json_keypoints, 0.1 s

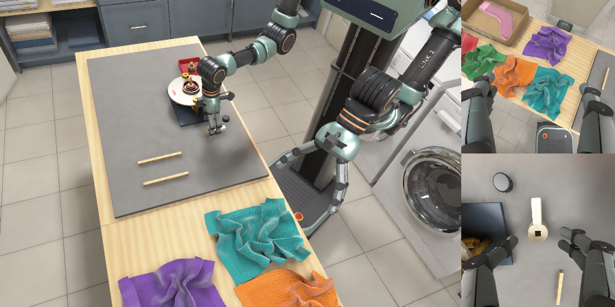R 464 -224 71, 0 0 -100, 37 93 0, 63, tips 0 -40 146, 12 39 146, -12 40 147. L 603 239 349, 58 0 -82, 0 -100 0, 126, tips 0 75 145, 12 -74 147, -12 -74 147. Base. Camera 1025 380 933, -47 -41 -78, -72 69 7
{"right": {"points": [463.8, -224.0, 190.5, 448.8, -262.0, 70.4, 479.2, -185.1, 70.7], "thumb": [0.0, -40.3, 145.6], "index": [11.5, 39.5, 146.3], "middle": [-11.5, 39.6, 146.7]}, "left": {"points": [533.4, 239.3, 446.6, 602.9, 166.3, 348.8, 602.8, 312.4, 348.9], "thumb": [0.0, 75.1, 145.4], "index": [11.5, -74.1, 146.5], "middle": [-11.5, -74.1, 146.5]}, "base": [0.0, 0.0, 0.000]}

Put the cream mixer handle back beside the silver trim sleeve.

{"right": {"points": [463.3, -224.0, 187.6, 449.0, -259.9, 67.4, 478.0, -187.2, 67.8], "thumb": [0.0, -36.3, 145.6], "index": [11.5, 35.5, 146.3], "middle": [-11.5, 35.6, 146.7]}, "left": {"points": [533.5, 239.1, 446.6, 603.0, 166.4, 348.6, 602.9, 312.5, 348.9]}, "base": [0.0, 0.1, 0.000]}
